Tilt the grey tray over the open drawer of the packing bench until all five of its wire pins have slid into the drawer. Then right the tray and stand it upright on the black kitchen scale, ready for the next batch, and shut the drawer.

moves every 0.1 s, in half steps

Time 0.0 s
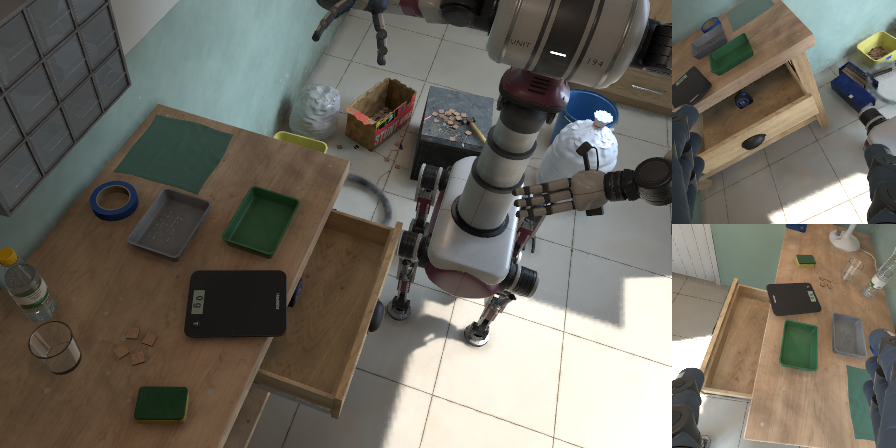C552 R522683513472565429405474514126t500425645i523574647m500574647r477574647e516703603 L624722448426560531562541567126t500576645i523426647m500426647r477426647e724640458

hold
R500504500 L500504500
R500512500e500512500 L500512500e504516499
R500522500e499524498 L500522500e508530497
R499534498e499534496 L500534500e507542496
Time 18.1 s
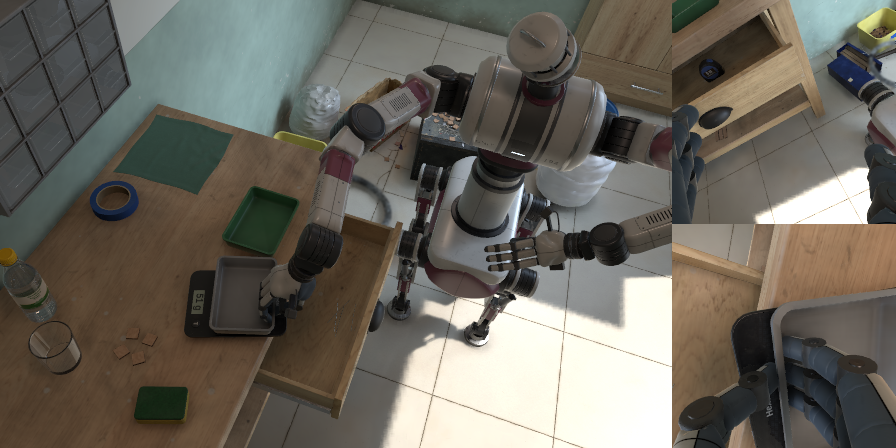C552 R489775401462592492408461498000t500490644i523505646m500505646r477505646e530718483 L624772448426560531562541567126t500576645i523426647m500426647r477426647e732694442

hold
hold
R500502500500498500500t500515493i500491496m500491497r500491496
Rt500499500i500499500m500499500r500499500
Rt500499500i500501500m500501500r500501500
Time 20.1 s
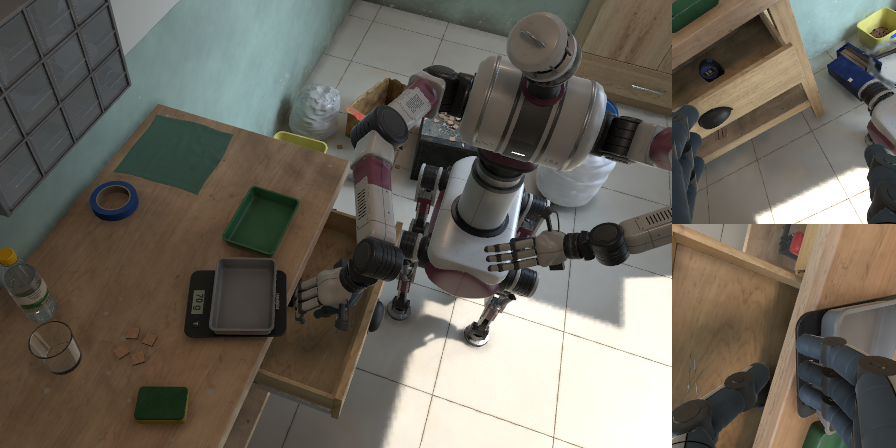C552 R512769397449586502414449490022t500479645i523519646m500519646r477519647e541713477 L624772448426560531562541567126t500576645i523426647m500426647r477426647e732694442

R606540482517490519500
R603548486517488518500
R599556487516488516500
R594564491513488514500
R590570497513486513500
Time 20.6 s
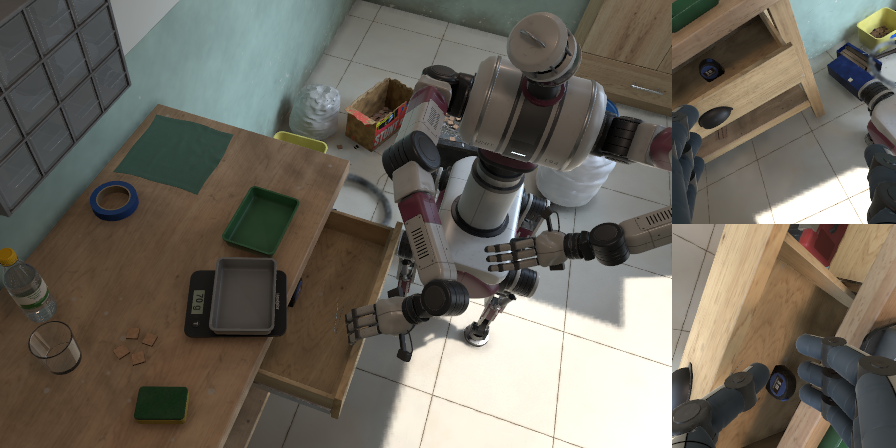C552 R539783394436576507425439473022t500479645i523519646m500519646r477519647e559720467 L624772448426560531562541567126t500576645i523426647m500426647r477426647e732694442

R585574500513484513500
R580580504513484514500
R573588509513482513500
R560594515513482513500
R546598522513482513500
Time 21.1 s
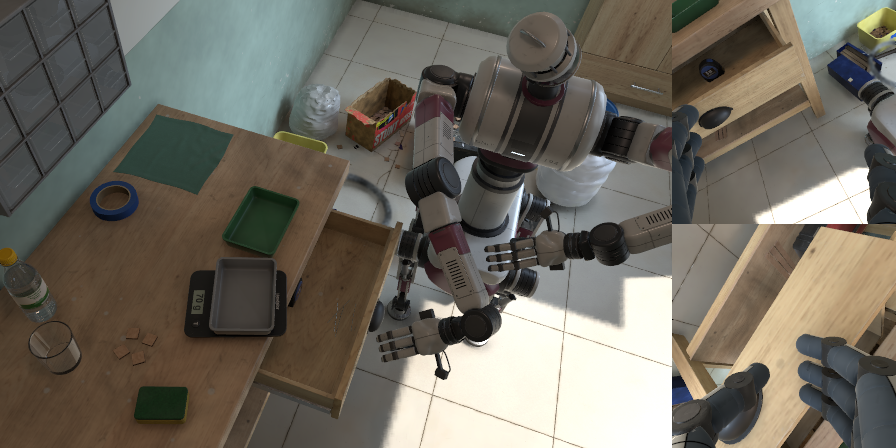C552 R558806396426567504439435455022t500479645i523519646m500519646r477519646e573734462 L624772448426560531562541567126t500576645i523426647m500426647r477426647e732694442

R528594526513484513500
R505582528513486513500
R482560527510490509500
R462532524506496506500
R451512519504500505500
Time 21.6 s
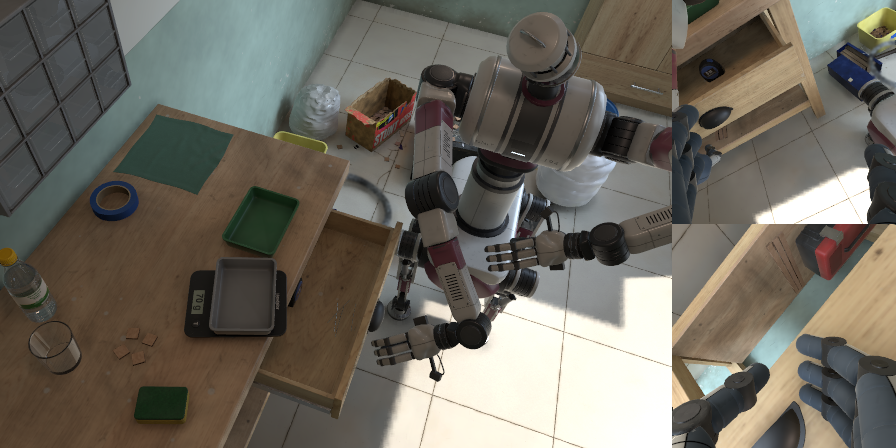C552 R554822403420559503450435444022t500479645i523519646m500519646r477519646e575744462 L624772448426560531562541567126t500576645i523426647m500426647r477426647e732694442

R453504516504502505500
R453500516502502506500
R443500520503504509500
R422502527507508514500r500507504
R405504533509510520500r500509505
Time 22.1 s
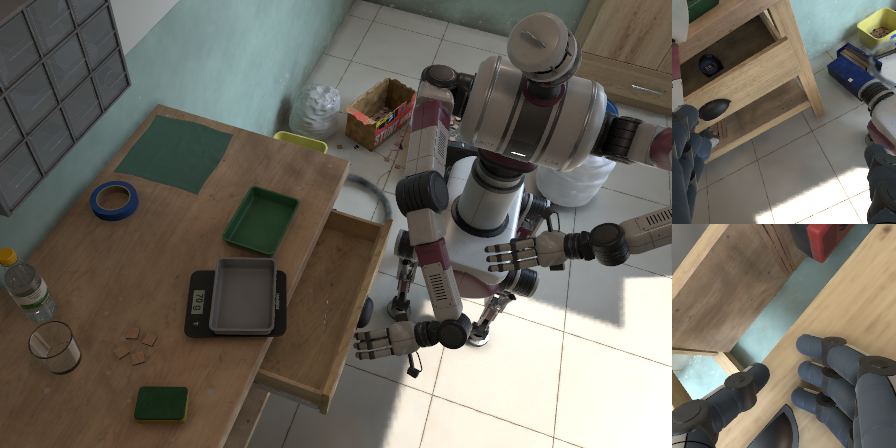C552 R541822407415551508454433442022t500479645i523519646m500519646r477512643e569745463 L624772448426560531562541567126t500576645i523426647m500426647r477426647e732694442

R392502535511510526500r500511505
R382502539513512531500r500513506
R378502540513512531500r500516507
R378500540512512530500r500518507
R381498541509510526500r500520507
